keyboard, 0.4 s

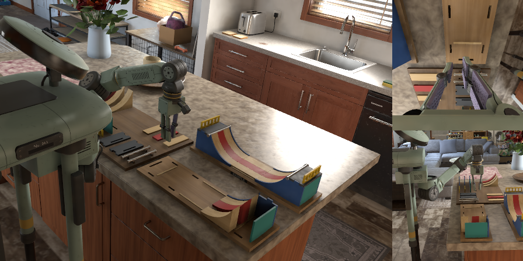R -26 692 1293, 1 100 0, -70 0 -72, 21. Base. Camera 837, 5 46 89, 99 -10 0

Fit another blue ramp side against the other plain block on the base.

> a73 f1 w63
